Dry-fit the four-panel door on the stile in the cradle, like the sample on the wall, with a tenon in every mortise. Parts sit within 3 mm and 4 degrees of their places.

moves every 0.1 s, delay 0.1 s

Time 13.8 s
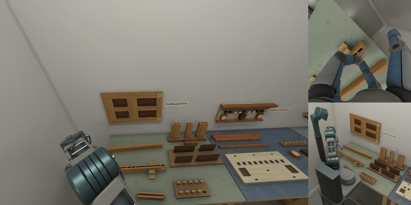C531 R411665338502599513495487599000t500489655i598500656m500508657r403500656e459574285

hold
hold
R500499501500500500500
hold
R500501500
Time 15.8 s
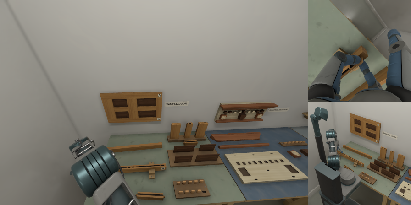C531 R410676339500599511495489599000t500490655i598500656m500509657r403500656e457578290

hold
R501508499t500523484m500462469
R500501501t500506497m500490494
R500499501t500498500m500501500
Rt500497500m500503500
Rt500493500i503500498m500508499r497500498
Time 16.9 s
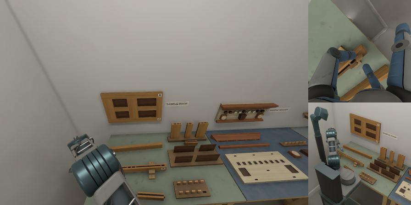C531 R413666339501600510495491599031t500475657i618500643m500525657r381500643e460574288

R532479495i507500494
R546495491499500500500
R553503491r498500498
R553504491499500499500i501500499
R553504490498500499500
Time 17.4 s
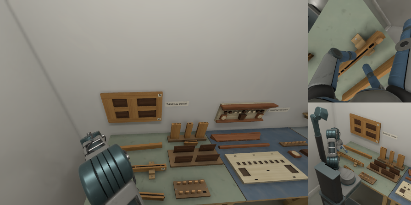C531 R438664334501600508495492600030t500476657i624500638m500524657r377500639e474564280

R554504490
R554504491
R553504491499500500500
R553504491
R553504491498500499500
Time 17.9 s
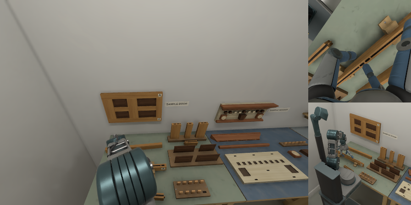C531 R464666329500600506494493600030t500476657i624500638m500524657r376500639e488557273

R553504491
R553504491
R553504491499501500500
R553504491e511499492
R553504491499500499500e511502494
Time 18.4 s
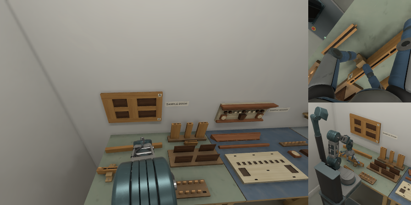C531 R496668324499600505495495600030t500476657i624500638m500524657r376500638e496554268

R553504490498500499500e511501498
R554504490e510500503
R554504493e509501506
R553504492499500499500e510501509
R553504490499500499500e513501513
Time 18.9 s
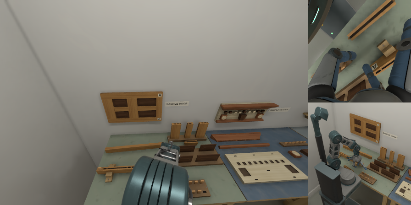C531 R522671319500600503494497600030t500476657i624500638m500524657r376500638e502555270

R553504491e514502517
R553504491498501500500e517503519
R553504491e520503521
R553504491499500499500e521502526
R551504492e523501529
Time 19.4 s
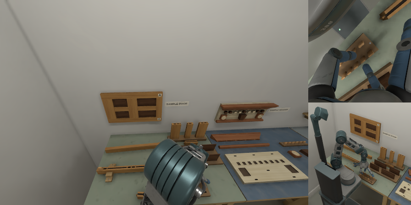C531 R550673314499600501495499600030t500476657i624500638m500524657r376500638e512557281

R546505493499500499500e525502527
R532509494e523504520
R516514496
R505510499
hold
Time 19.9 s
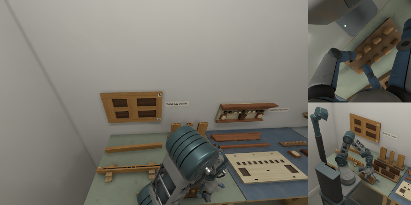C531 R565678311500600500495500600030t500476657i624500638m500524657r376500638e522558290

hold
hold
hold
R501505500t500505500m500496500
R501509499
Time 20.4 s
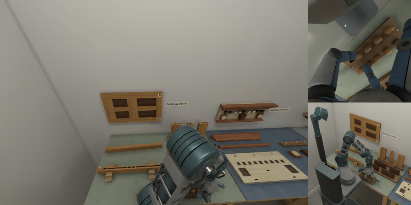C531 R565678311500600500495500600028t500477657i624500638m500524657r376500638e523558290

R501511500t500505500m500496501
R500511500t500505500m500496501
R500509500t500505500m500496500
R500506500t500505500m500495500
Rt500505500m500495500
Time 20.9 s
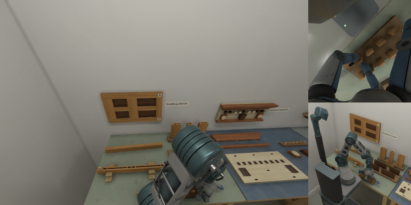C531 R565683311500600500495500600014t500485657i624500638m500518657r376500638e527560292

Rt500505500m500495500
Rt500505500m500495500
Rt500505500m500495500
Rt500507496i499500501m500489494
Rt500521485i495500505m500467476r503500502
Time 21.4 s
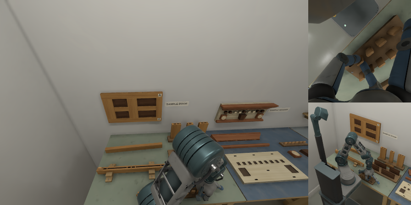C531 R565684311500600500495500600004t500490658i624500638m500513658r376500638e527560292

Rt500533472i493500506m500452453r506500505
R500499500t500536468m500450446r507500506
R500491500t500535470i493500505r507500505
R500482500i493500505r507500505
R498473500i493500505r507500505
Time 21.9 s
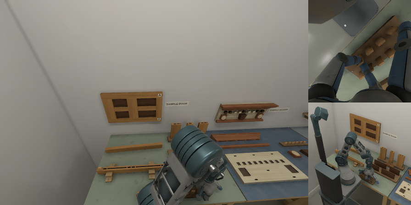C531 R565680311500600500495500600000t500492656i615500646m500511657r385500646e524559291

R492469501i493500505r507500505
R473477505i493500505r507500505
R454489509501500501500i493500504r507500504
R446496510i493500504r507500504
R445498510r507500504e476498472
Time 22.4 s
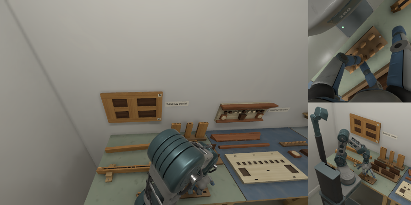C531 R548670314500600501495499600000t500492656i605500652m500511657r395500652e507555282

R445499510i494500503r507500504e483500470
R445498509501500501500e488500473
R445498510e490500478
R445498511501500500500t500534471i497500501e493501483
R445498510e493501488
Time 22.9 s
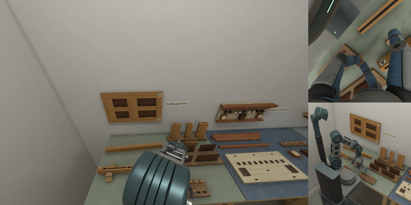C531 R518669320501600502495498600000t500492656i599500655m500511657r402500656e500555268

R445498510502500501500
R445498511
R445498511
R445498510501500501500
R446498510
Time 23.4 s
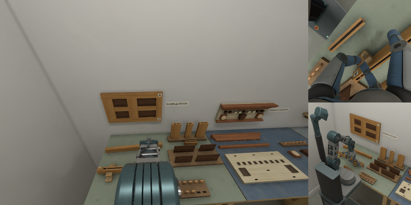C531 R488668326500600504495496600000t500492656i597500656m500511657r402500656e495556269

R445498510
R445498511501500501500
R445498511
R446498510502500501500
R446498510
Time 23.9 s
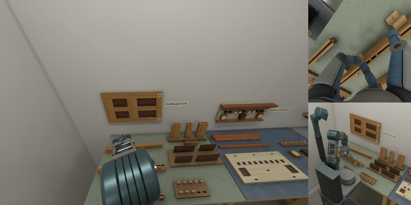C531 R459667331500600505496495600000t500492656i597500656m500511657r402500656e485559276

R445498511
R445498511501499501500
R446499511e473517512
R448498510501500501500m500450445
R451499509
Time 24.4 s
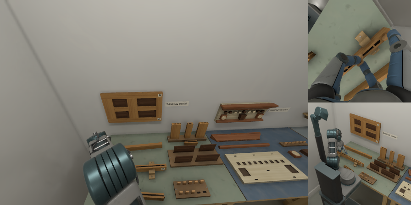C531 R429666337500600507495493600000t500492656i597500656m500511657r402500656e470568284

R464505507501500501500
R480510504
R492507502
hold
hold
